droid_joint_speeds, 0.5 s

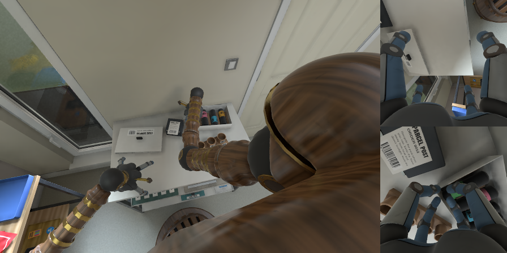R joints -18 28 63 79 -19 -91 63, 648 -457 104, 8 6 -99, -27 -96 -8, 28, tips 0 -24 179, 24 0 178, 0 24 179, -25 0 179. L joints 64 41 -122 125 20 -84 74, 476 49 202, 30 -15 -94, -95 -7 -30, 195, tips 0 110 179, 110 0 179, 0 -110 179, -110 0 179. Torso joints 618. Base. Camera 95 -41 1051, 46 -33 -83, -58 -81 0

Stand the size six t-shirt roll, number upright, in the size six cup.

[0.49, 0.14, -0.01, -0.20, -0.23, 0.07, -0.09, 0.86, 0.000, 0.000, 0.000, 0.000, 0.000, 0.000, 0.000, 0.000, 0.000, 0.000, 0.000, 0.000, 0.00, 0.00, 0.00, 0.00, 0.00, 0.00, 0.00, 0.00, 0.000, 0.000, 0.000, 0.000, 0.000, 0.000, 0.000, 0.000, 0.000, 0.000, 0.000, 0.000, -0.001, 0.000, 0.000, 0.000]
